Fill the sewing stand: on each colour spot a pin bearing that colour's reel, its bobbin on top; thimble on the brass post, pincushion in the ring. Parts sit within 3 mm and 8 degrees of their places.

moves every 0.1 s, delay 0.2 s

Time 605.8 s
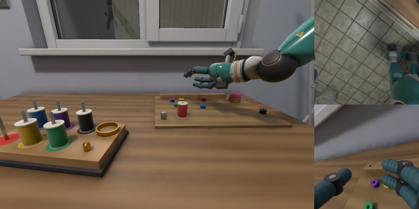C520 R537519376443526578576554537039t500472645i512528646m488527647e615448308 L389428226500600499582500557126t500575645i512426647m488426647e414405166 E466520

R499496506489513507500
R499497504489513506500
R498498502489514506500
R497499501489514506500
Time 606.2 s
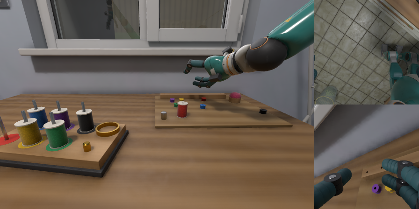C520 R537518379456535583574566512039t500472645i512528646m488527647e614447309 L389428226500600499582500557126t500575645i512426647m488426647e414405166 E466520

R497499500489514505500
R497500498489514505500
R496500496490514505500
R496500496490514505500
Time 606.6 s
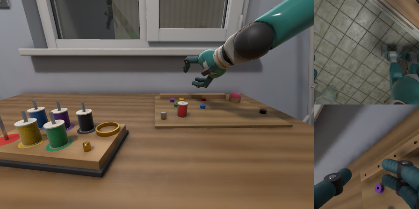C520 R536517379470546584568572485039t500472645i512528646m488527647e612448311 L389428226500600499582500557126t500575645i512426647m488426647e414405166 E466520

R495501495489514505500
R496502494489514505500
R495501494490514505500
R495501494490515505500
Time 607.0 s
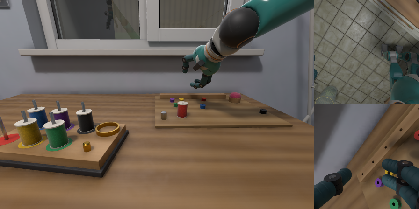C520 R534518376483557580557572461039t500472645i512528646m488527647e609450315 L389428226500600499582500557126t500575645i512426647m488426647e414405166 E466520

R494501493489515505500e487500511
R495502492489514505500
R495502492490514505500
R495503491489514505500
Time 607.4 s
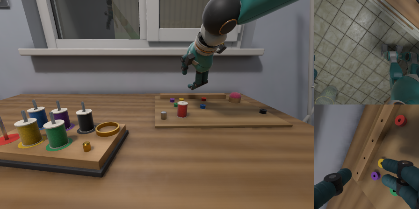C520 R532519373495569572541567439039t500472645i512528646m488528647e604450319 L389428226500600499582500557126t500575645i512426647m488426647e414405166 E466520

R495502491489514505500
R495502491489514505500
R495502491489514505500
R495502490489514505500
